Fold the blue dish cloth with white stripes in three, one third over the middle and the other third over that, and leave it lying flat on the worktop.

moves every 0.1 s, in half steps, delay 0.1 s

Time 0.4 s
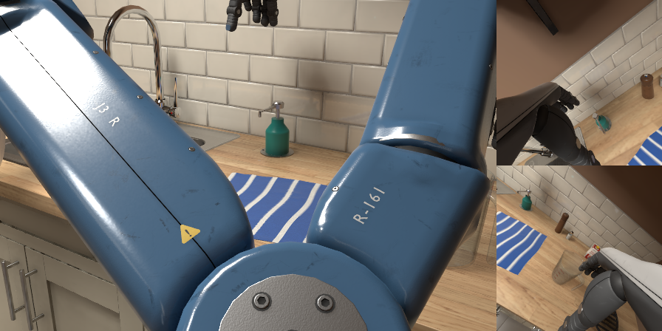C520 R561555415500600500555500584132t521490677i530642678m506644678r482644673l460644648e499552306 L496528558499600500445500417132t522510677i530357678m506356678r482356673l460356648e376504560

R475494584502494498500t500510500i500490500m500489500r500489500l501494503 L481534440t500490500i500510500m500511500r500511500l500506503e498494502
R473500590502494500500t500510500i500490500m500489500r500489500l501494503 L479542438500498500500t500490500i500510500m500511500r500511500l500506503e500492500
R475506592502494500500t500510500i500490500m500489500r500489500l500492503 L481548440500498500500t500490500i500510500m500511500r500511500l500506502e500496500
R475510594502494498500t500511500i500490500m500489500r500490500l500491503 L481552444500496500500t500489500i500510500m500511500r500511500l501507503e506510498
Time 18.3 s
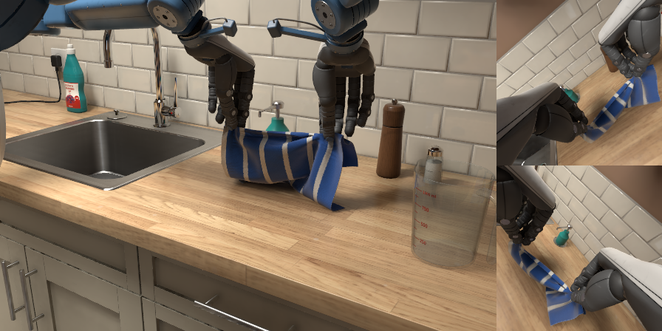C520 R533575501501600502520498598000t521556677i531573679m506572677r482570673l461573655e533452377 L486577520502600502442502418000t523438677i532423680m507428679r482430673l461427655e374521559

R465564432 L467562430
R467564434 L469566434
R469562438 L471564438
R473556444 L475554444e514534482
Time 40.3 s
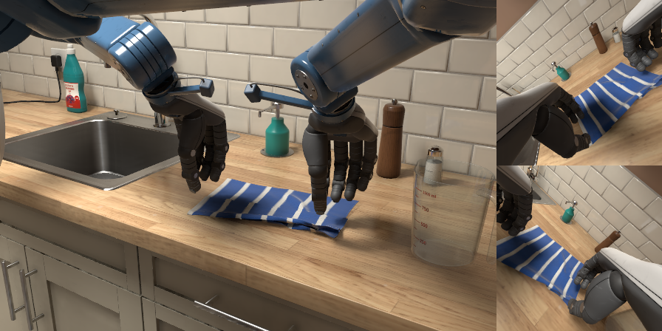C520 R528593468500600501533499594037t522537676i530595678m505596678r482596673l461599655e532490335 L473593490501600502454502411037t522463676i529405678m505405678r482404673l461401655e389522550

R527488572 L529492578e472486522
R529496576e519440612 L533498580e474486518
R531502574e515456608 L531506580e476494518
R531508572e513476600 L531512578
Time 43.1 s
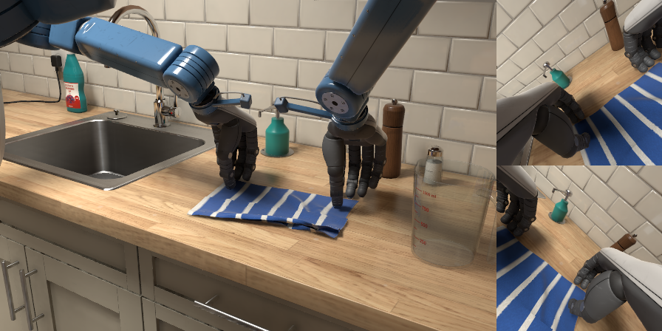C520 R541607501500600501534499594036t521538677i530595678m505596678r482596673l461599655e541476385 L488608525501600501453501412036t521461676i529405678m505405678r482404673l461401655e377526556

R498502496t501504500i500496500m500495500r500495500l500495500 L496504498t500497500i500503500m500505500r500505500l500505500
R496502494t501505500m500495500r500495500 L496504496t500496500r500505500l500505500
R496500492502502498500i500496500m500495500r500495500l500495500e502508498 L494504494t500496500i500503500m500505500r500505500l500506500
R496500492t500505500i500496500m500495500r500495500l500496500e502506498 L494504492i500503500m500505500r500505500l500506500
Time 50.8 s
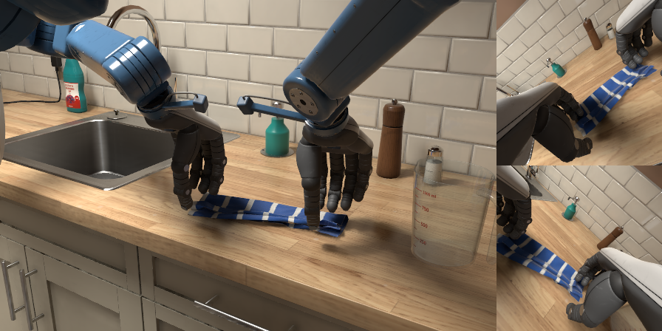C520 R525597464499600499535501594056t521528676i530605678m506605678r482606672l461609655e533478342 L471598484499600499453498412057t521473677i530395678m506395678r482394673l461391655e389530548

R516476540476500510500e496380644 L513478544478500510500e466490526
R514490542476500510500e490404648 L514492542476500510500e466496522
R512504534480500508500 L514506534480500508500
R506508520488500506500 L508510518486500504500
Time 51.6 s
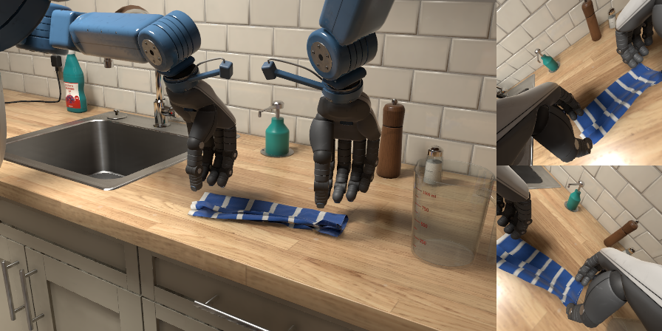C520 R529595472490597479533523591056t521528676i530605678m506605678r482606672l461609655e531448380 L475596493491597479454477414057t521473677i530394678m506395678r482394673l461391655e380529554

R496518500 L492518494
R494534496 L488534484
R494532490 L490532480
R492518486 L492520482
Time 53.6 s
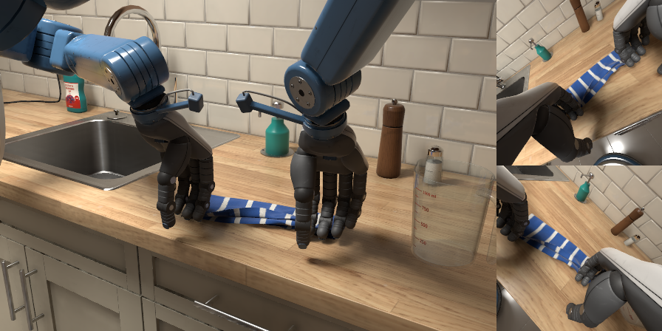C520 R520603451491597479534523591056t521528676i530605678m506605678r482606672l461609655e533461355 L464604469491597479454477414057t521473677i530394678m506395678r482394673l461391655e387539546

R490462486 L490462484e522448504
R492448488 L492448488e528414508
R494460492 L494460494e518432508
hold
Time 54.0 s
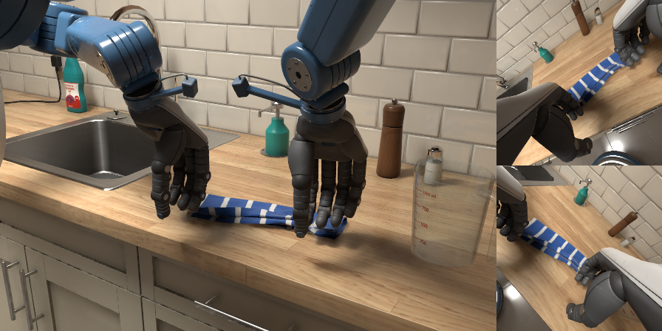C520 R518595448491597479534522591056t521528676i530605678m506605678r482606672l461609655e529454352 L463597466492597479454478414057t521473677i530394678m506395678r482394673l461391655e391530547

R498498500
hold
hold
hold
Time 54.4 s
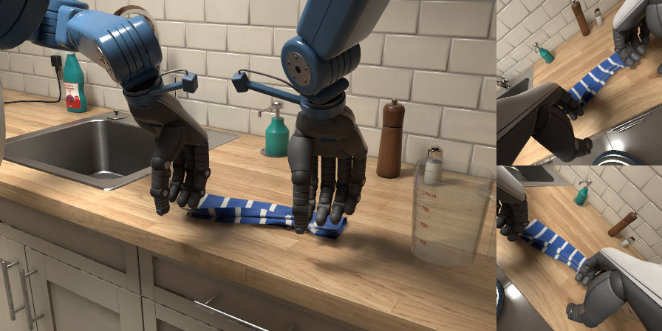C520 R518595448491597479534523591056t521528676i530605678m506605678r482606672l461609655e528452353 L463596466491597479454477414057t521473677i530394678m506395678r482394673l461391655e392526547

R484492518500496500500 L482480506
R472490538500492500500 L466462514e484456522
R459488560500490498500 L452448523e476426532
R453490571500490498500 L444440529e466424536
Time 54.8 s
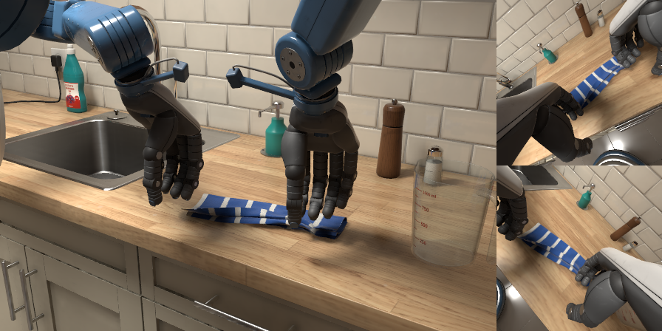C520 R515594453491597478530524592056t521528676i530605678m506605678r482606672l461609655e529451357 L459591468492597479454478414057t521473677i530394678m506395678r482394673l461391655e390523549

R449492577500488498500 L438436535e456410537
R449496577502488500500 L438438537e450416535
R449498573502488500500 L440442535e442444537
R451504565502488500500 L442448533e440462531
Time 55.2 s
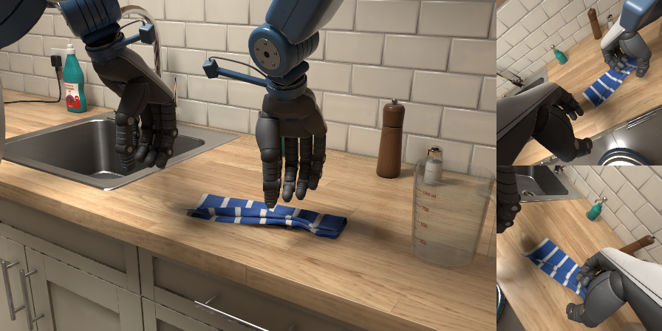C520 R506593468494597476523524594056t521528676i530605678m506605678r482606672l461609655e532450377 L448580475492598479454478414057t521473677i530394678m506395678r482394673l461391655e381505557

R459506554504490500500 L450454529e446446525
R468512538504494500500 L462466524e456436517
R482522516 L480478512e472454512
R492534498 Le488486506
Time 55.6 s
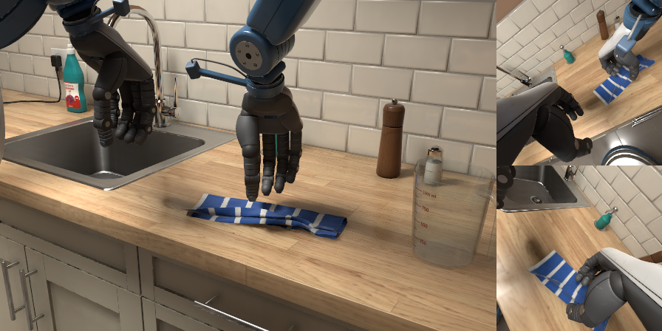C520 R497596480497597476516524596056t521528676i530605678m506605678r482606672l461609655e532451393 L437570482492597479454478414057t521473677i530394678m506395678r482394673l461391655e370493562

R500532486 L498498498
R500522480
R496512476
R494504470
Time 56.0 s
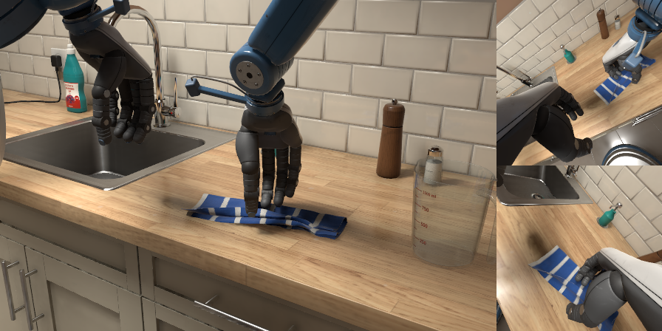C520 R497602477496597477516523596056t521528676i530605678m506605678r482606672l461609655e535458392 L437570482491597479454477414057t521473677i530394678m506395678r482394673l461391655e369491563

R498498466
R506496464 L496498500
R514494460
R522490460
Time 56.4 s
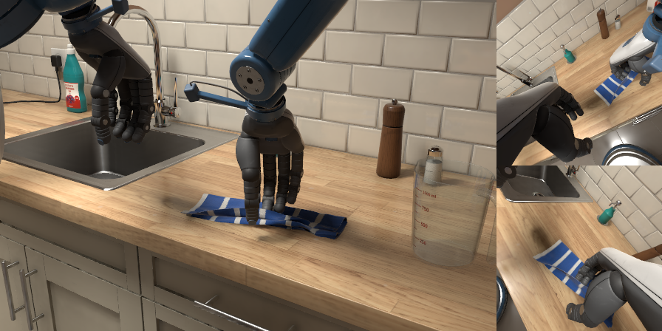C520 R498602470496597478516523596056t521528676i530605678m506605678r482606672l461609655e537461384 L437570482491597479454477414057t521473677i530394678m506395678r482394673l461391655e369491563

R532490462
R540492468
R544494473e484466490
R546494475e484462500
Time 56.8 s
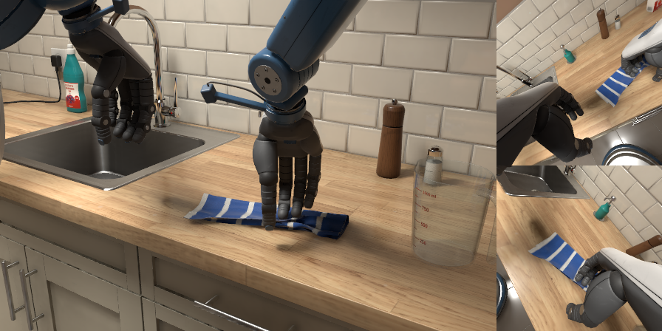C520 R506601463496598478516522596056t521528676i530605678m506605678r482606672l461609655e535459373 L437570482491597479454477414057t521473677i530394678m506395678r482394673l461391655e368491563

R548496477e486466504
R548498477e486470512
R546500475e486470514
R542500474e488472514
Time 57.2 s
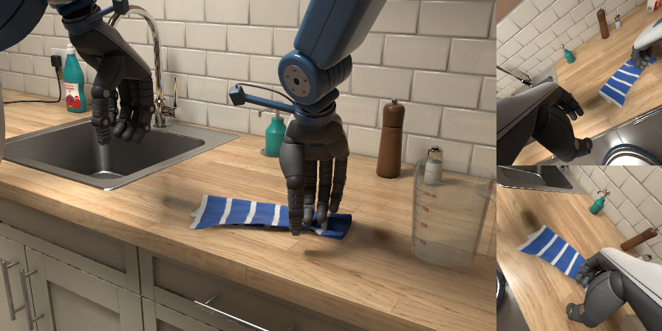C520 R515601459496597478516523596056t521528676i530605678m506605678r482606672l461609655e532452370 L437570482491597479454477414057t521473677i530394678m506395678r482394673l461391655e368491563

R534502472e492478512
R528504468e494484510
R520502468e494488504
R510500468e494490500
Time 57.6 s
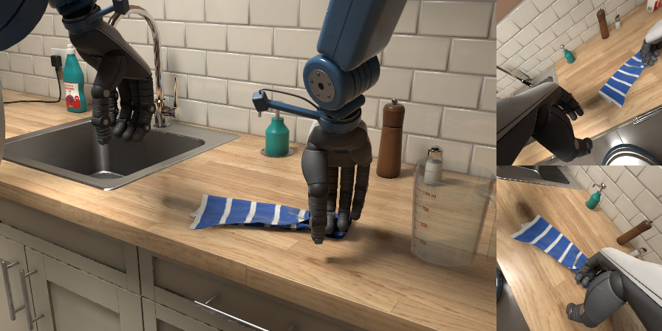C520 R525602452496597478516523596056t521528676i530605678m506605678r482606672l461609655e529447370 L437570482491597479454477414057t521473677i530394678m506395678r482394673l461391655e368491563

R504492470e490482502
R500480474498498500500e484468510
R498462482e470444530
R496452488e459426552
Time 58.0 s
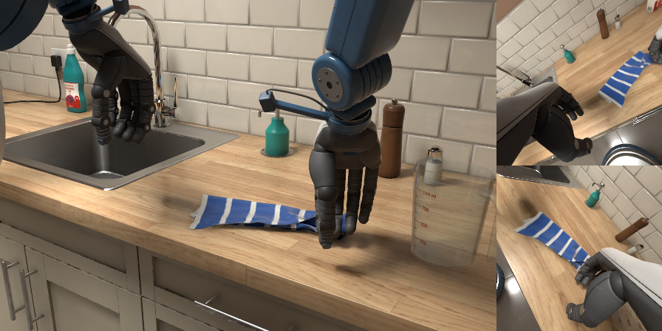C520 R526600446496597478516523596056t521528676i530605678m506605678r482606672l461609655e527444366 L437570482491597479454477414057t521473677i530394678m506395678r482394673l461391655e368491563

R496466494e469442552
R496486498e488474540
Re498492530
Re500496524
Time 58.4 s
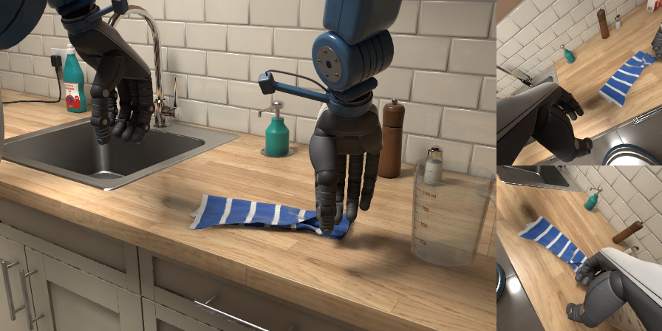C520 R526594445496597477516523596056t521528676i530605678m506605678r482606672l461609655e521434370 L437570482491597479454477414057t521473677i530394678m506395678r482394673l461391655e368491563

Re500496520
Re502498518
Re502498516
R496498504
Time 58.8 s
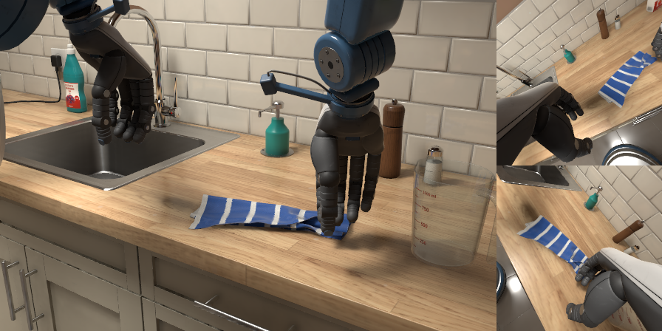C520 R526594445496597477515523596056t521528676i530605678m506605678r482606672l461609655e521434372 L437570482491597479454477414057t521473677i530394678m506395678r482394673l461391655e368491563

R500496520500496498500
R504494542498490496500
R505494560498486494500
R503498568498484494500
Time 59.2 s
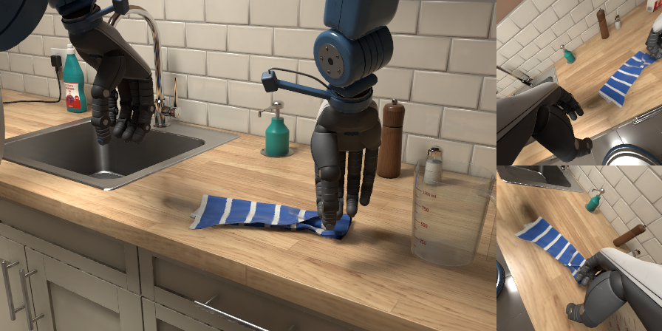C520 R528593451499597476511524596056t521528676i530605678m506605678r482606672l461609655e520432379 L437570481491597479454477414057t521473677i530394678m506395678r482394673l461391655e368491563

R501498556498488496500
R500498538500492496500
R500500526500494496500e506512522
R502500520500494496500e518524498
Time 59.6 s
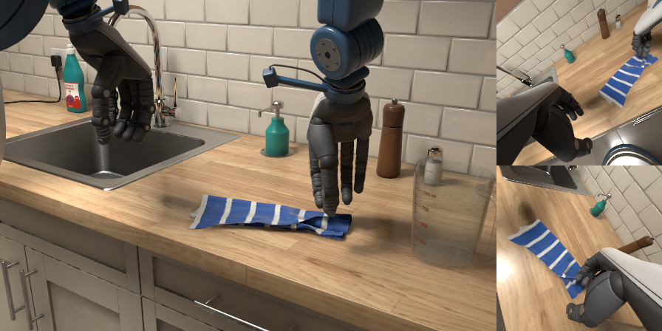C520 R528594462504596474504526596056t521528676i530605678m506605678r482606672l461609655e516428400 L437570482491597479454477414057t521473677i530394678m506395678r482394673l461391655e369491563

R502502526500494498500e526532490
R502508530500492498500e532540490
R500516530500492498500e536546490
R498524518e534548490
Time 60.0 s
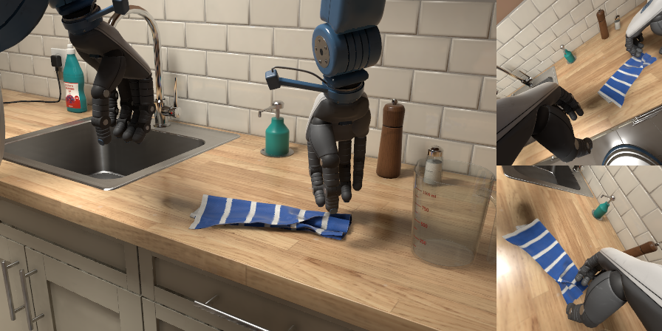C520 R530596468507596473499527596056t521528676i530605678m506605678r482606672l461609655e520433398 L437570481491597479454477414057t521473677i530394678m506395678r482394673l461391655e369491563

R494530500e534550482
R496526486e532548470
R496518482502500498500e528542462
R494510478e522534462
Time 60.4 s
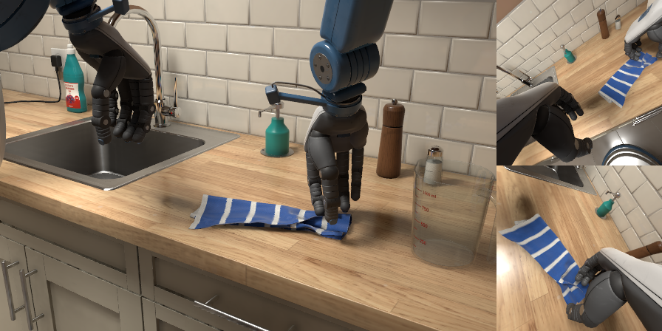C520 R530601468507596473498527596056t521528676i530605678m506605678r482606672l461609655e527442394 L437570482491597479454477414057t521473677i530394678m506395678r482394673l461391655e368491563

R492504476e516526462
R492498474e512520462
R492498474e508516466
R494496472e502506476
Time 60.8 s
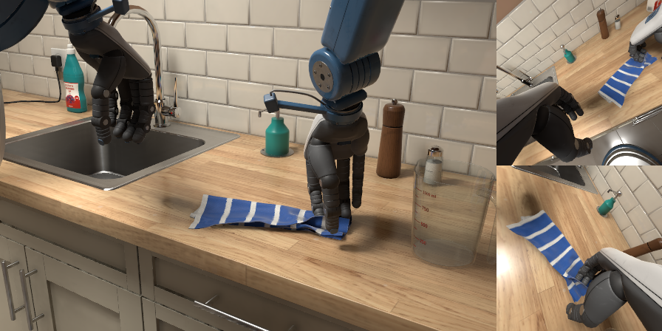C520 R529603463508596474498526596056t521528676i530605678m506605678r482606672l461609655e531448383 L437570482491597479454477414057t521473677i530394678m506395678r482394673l461391655e368491563

R494496470e498498484
R494494472e496496488
R494496472e496496490
R494496472e496496492
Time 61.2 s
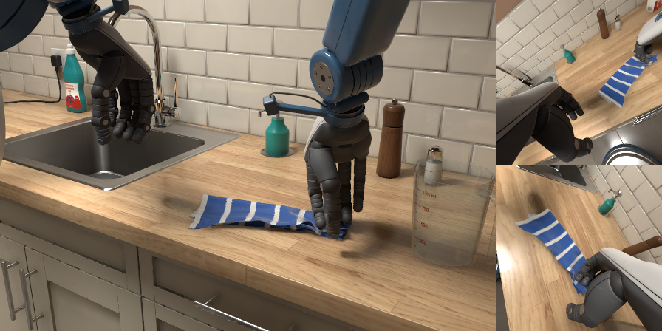C520 R529602457508596474498526597056t521528676i530605678m506605678r482606672l461609655e531449375 L437570482491597479454477414057t521473677i530394678m506395678r482394673l461391655e368491563

R494498472e498496492
R494500472e498498492
R494500472e498496492
R494496474e494490496
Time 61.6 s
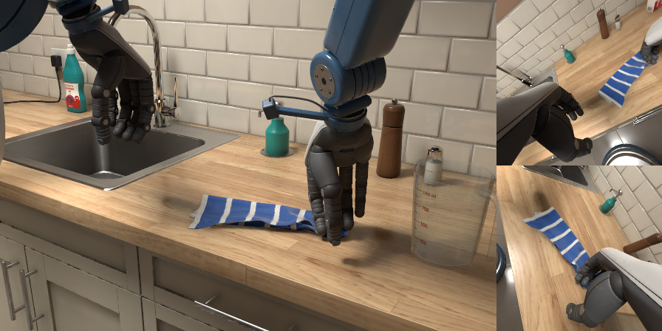C520 R528602451508596474498526597056t521528676i530605678m506605678r482606672l461609655e530449369 L437570482491597479454477414057t521473677i530394678m506395678r482394673l461391655e368491563

R494488476e490482500
R496468478e478458512
R496454482e468436526
R496464490e474446530
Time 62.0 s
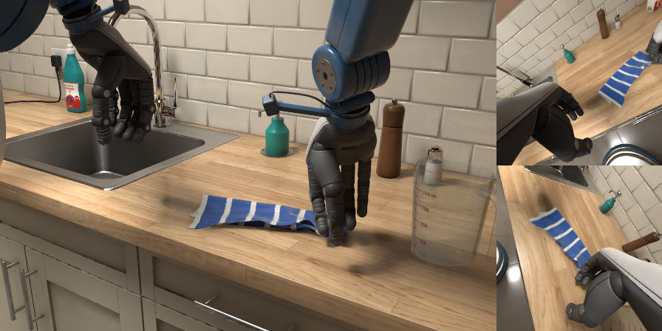C520 R529598446508596474498526597056t521528676i530605678m506605678r482606672l461609655e527446365 L437570482491597479454477414057t521473677i530394678m506395678r482394673l461391655e368491563

Re490478528
hold
hold
hold
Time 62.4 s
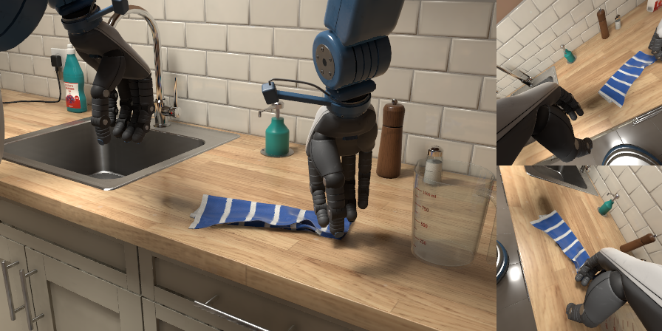C520 R528595445508596474498526596056t521528676i530605678m506605678r482606672l461609655e524439368 L437570482491597479454477414057t521473677i530394678m506395678r482394673l461391655e368492563

hold
R492496498
hold
hold
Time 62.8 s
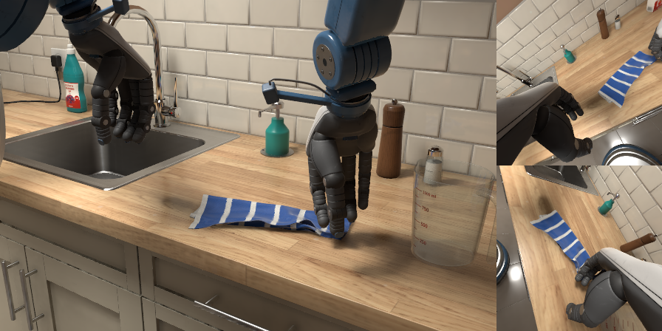C520 R528595445508596474498527596056t521528676i530605678m506605678r482606672l461609655e524439368 L437570482491597479454477414057t521473677i530394678m506395678r482394673l461391655e368491563

hold
R496500506500502502500 L520506496
R496500510502506502500 L542514494
R498500516502508502500 L564524493500498502500
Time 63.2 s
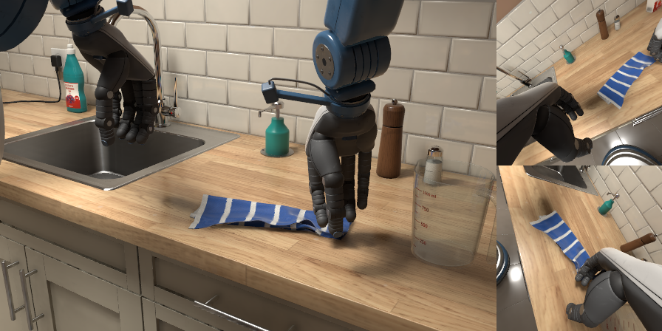C520 R528595446507596474499526596056t521528676i530605678m506605678r482606672l461609655e524439368 L440571481491597479454477414057t521473677i530394678m506395678r482394673l461391655e370492562

R500500518502510504500 L576530491
R498500520502510504500 L578538491502496500500
R496502520504510502500 L574542491e554524471
R496506518504512502500 L572546491500496498500e550526471
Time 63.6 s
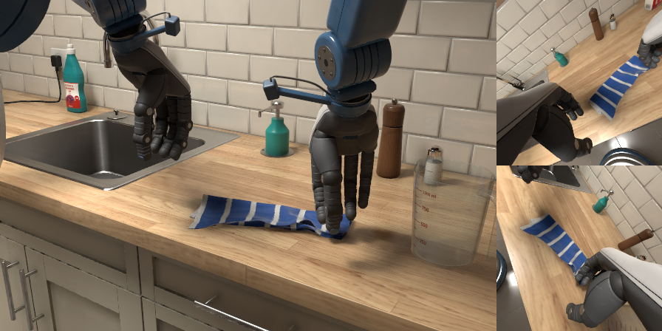C520 R528596450503597474505526597056t521528676i530605678m506605678r482606672l461609655e526441369 L456579480489597479456476413057t521473677i530394678m506395678r482394673l461391655e381497557

R498508516504512504500 L570550491
R498512512502510504500 L560556493
R498512510502508502500 L548556497502498496500
R496512506502508502500 L530552498502496498500
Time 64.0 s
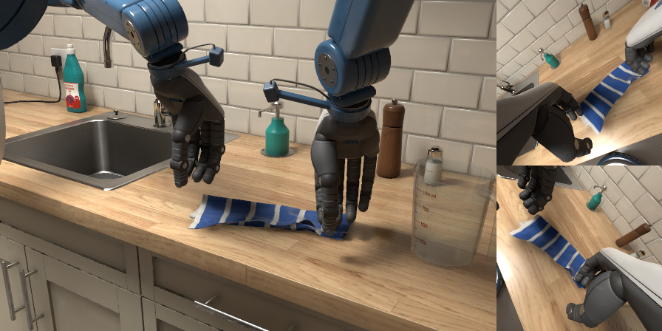C520 R528599454498597476513524596056t521528676i530605678m506605678r482606672l461609655e529447367 L471590478489597478457476413057t521473677i530394678m506395678r482394673l461391655e391503550

R496510500 L516544498
R496512498502502500500 L506538500e508524492
R496514500 L500534504e502514498
R496512500 L498526508e498516500
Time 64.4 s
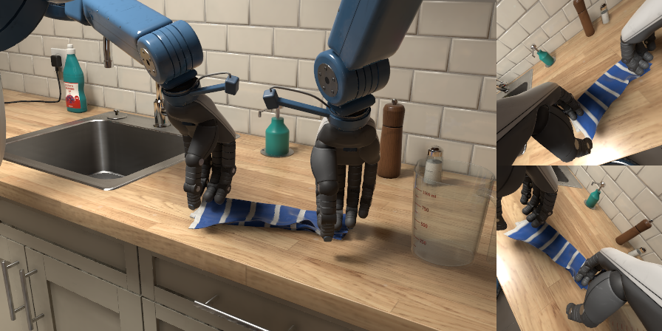C520 R528602454496597477515524596056t521528676i530605678m506605678r482606672l461609655e531453365 L475600478489597479458476412057t521473677i530394678m506395678r482394673l461391655e395509547

R498506500 L500516512e496512502
L500508518
R496500498 L498502520
L496498524
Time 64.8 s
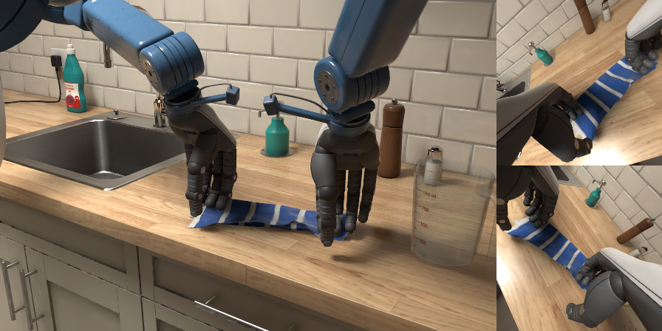C520 R528604454496597477515523596056t521528676i530605678m506605678r482606672l461609655e532455365 L475604481489597479458477412057t521473677i530394678m506395678r482394673l461391655e394511548

L498496524
L498498524
L498498524
L498498524
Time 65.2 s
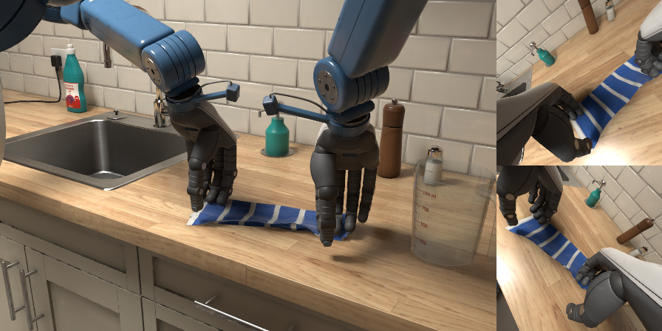C520 R528603454496597477515523596056t521528676i530605678m506605678r482606672l461609655e532456364 L475604486490597479458477412057t521473677i530394678m506395678r482394673l461391655e391511550

R496496498 L498494522
R496490496 L498490518
R494480494 L498482514
R492460492 L498464510e494476506
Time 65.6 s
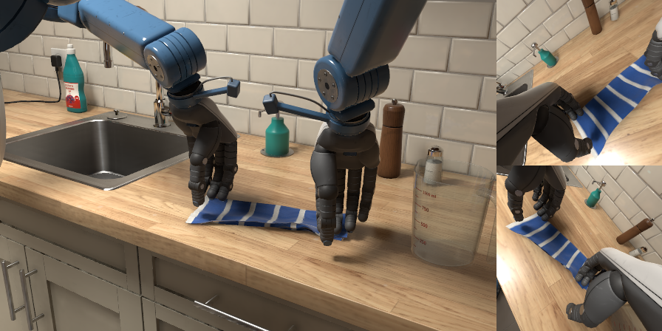C520 R528603454496597477515523596056t521528676i530605678m506605678r482606672l461609655e532455364 L475603491490597479458476412057t521473677i530394678m506395678r482394673l461391655e388510552

R492446492 L498452508e498466504
R494458494 L498464504e502480500
R494484496
hold
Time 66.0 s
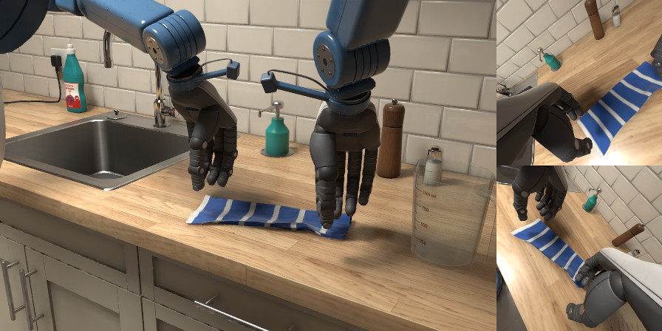C520 R527594452497597478516523596056t521528676i530605678m506605678r482606672l461609655e527446363 L475596492490597479458477412057t521473677i530394678m506395678r482394673l461391655e387505553

hold
hold
hold
L494498480
